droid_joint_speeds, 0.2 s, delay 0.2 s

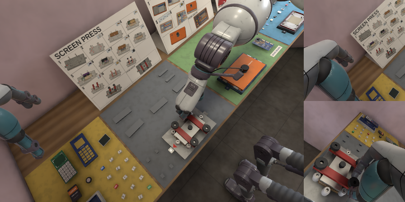R joints 129 21 -93 117 90 -51 4, 524 206 71, 0 -2 -100, -4 100 -2, 11, tips 20 36 152, 25 79 155, 9 56 79. L joints 20 107 31 89 113 -67 -10, 703 582 326, 0 0 -100, -95 30 0, 119, tips 21 14 152, 30 -130 154, 6 -130 154. Torso joints 284. Camera 395 442 648, 41 -26 -88, -68 -72 -10

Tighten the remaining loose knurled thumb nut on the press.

[0.05, -0.02, -0.04, 0.11, -0.38, -0.07, 0.70, 1.00, 0.000, 0.000, 0.000, 0.000, 0.000, 0.000, 0.000, 0.000, 0.000, 0.00, 0.00, 0.00, 0.00, 0.00, 0.00, 0.00, 0.00, 0.000, 0.000, 0.000, 0.000, 0.000, 0.000, 0.000, 0.000, 0.000, 0.000]
